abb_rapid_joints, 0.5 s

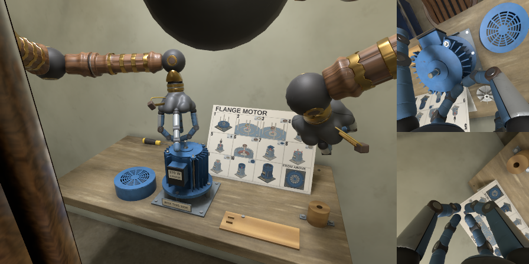R joints 73 103 -130 146 4 -75 11, 579 -412 288, 78 -26 -57, 12 95 -27, 19, tips 0 -19 179, 19 0 178, 0 19 178, -20 0 178. L joints 37 72 -94 106 82 -89 4, 581 58 192, -16 -10 -98, -41 91 -3, 3, tips 0 12 163, 140 0 163, 0 -11 163, -140 0 163. Torso joints 418. Base. Camera -138 -316 569, 85 35 -39, 37 -93 -2
T_ROB_R: MoveAbsJ [72.9,103.4,-130.3,145.6,4.4,-75.3,11.0], vmax, fine, tool0;
T_ROB_R: g_MoveTo 19.0;
T_ROB_R: Set_thumb [0.0,-19.3,178.6];
T_ROB_R: Set_index [19.2,-0.2,178.4];
T_ROB_R: Set_middle [0.2,19.3,178.3];
T_ROB_R: Set_ring [-19.6,-0.5,178.3];
T_ROB_L: MoveAbsJ [36.9,72.0,-94.0,106.4,82.3,-88.9,3.9], vmax, fine, tool0;
T_ROB_L: g_MoveTo 3.4;
T_ROB_L: Set_thumb [0.0,11.5,162.9];
T_ROB_L: Set_index [139.8,0.0,162.7];
T_ROB_L: Set_middle [0.2,-11.4,162.6];
T_ROB_L: Set_ring [-139.7,-0.1,162.7];
Set_torso [418.0];
Set_base [0.0,0.0,0.0];

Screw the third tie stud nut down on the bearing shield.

T_ROB_R: MoveAbsJ [72.9,103.5,-130.3,145.6,4.5,-75.2,11.0], vmax, fine, tool0;
T_ROB_R: g_MoveTo 19.2;
T_ROB_R: Set_thumb [0.0,-19.4,178.6];
T_ROB_R: Set_index [19.4,-0.2,178.5];
T_ROB_R: Set_middle [0.2,19.3,178.2];
T_ROB_R: Set_ring [-19.9,-0.4,178.4];
T_ROB_L: MoveAbsJ [36.6,72.0,-94.3,106.0,82.4,-89.0,2.1], vmax, fine, tool0;
T_ROB_L: g_MoveTo 0.0;
T_ROB_L: Set_thumb [0.0,7.0,160.2];
T_ROB_L: Set_index [139.7,0.0,162.8];
T_ROB_L: Set_middle [-0.1,-6.8,159.4];
T_ROB_L: Set_ring [-139.6,-0.1,162.8];
Set_base [0.2,0.0,0.0];
